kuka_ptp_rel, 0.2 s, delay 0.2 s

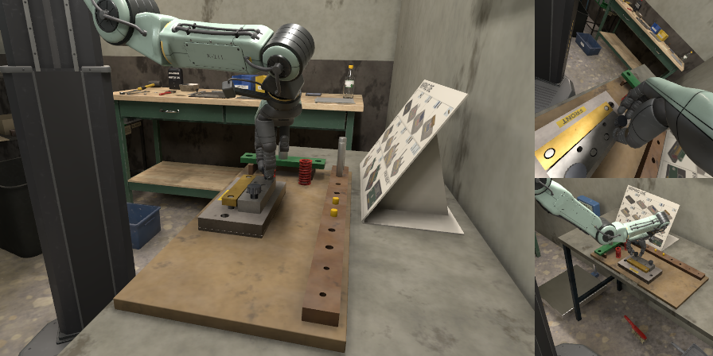R joints -40 33 53 33 -105 -118, 412 406 96, 0 1 -100, -95 32 0, 31, tips 20 31 149, 31 81 149, 8 81 150, -13 48 79. Torso joints 839. Base. Camera 1065 107 321, -86 39 -33, 41 91 2

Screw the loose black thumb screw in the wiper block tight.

PTP_REL {A1 -2.86, A2 5.50, A3 -10.63, A4 -7.42, A5 -0.07, A6 -14.97}
GRIP(23.3)
SET_thumb({thumb_x -0.1, thumb_y 4.1, thumb_z 0.0})
SET_index({index_x 0.0, index_y -2.4, index_z 0.0})
SET_middle({middle_x 0.1, middle_y -3.6, middle_z 0.1})
